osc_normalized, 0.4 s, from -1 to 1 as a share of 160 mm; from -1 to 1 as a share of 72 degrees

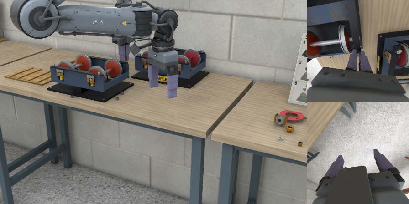R 160 -246 210, 0 0 -100, 0 -100 0, 94. L 327 343 133, 0 0 -100, 98 21 0, 12. Base. Camera -439 -1191 638, 47 79 -39, 86 -52 0

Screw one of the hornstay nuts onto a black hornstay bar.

[0.000, 0.000, 0.000, 0.000, 0.000, 0.000, -1.00, 0.000, 0.002, -0.001, 0.001, -0.002, -0.660, 0.81, 0.000, 0.000, 0.000]
